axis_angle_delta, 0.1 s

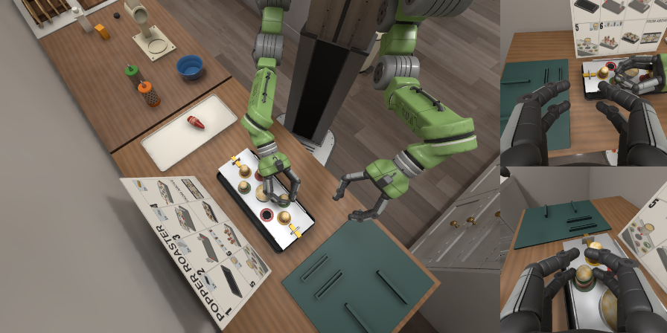R 570 92 963, 54 68 -50, 78 -63 0, 6, tips 18 -13 143, 18 9 142, -18 20 145, -18 -19 146. L 542 237 1070, 61 -36 -71, -50 -86 0, 41, tips 18 29 146, 18 -28 146, -18 -29 146, -18 29 147. Base. Camera 769 95 1674, -32 -20 -93, -46 89 -3

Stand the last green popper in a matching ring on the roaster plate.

right position: 0.0 0.0 -0.1; rotation: -0.69 0.72 -0.02 0.1; gripper: 1.2; thumb: 0.0 -0.5 0.1; index: 0.0 0.6 0.1; middle: 0.0 -0.5 -0.2; ring: 0.0 0.4 -0.2
left position: 0.0 0.0 0.0; gripper: 4.1; thumb: 0.0 0.0 0.0; index: 0.0 0.0 0.0; middle: 0.0 0.0 0.0; ring: 0.0 0.0 0.0
base: 0.0 0.0 0.0
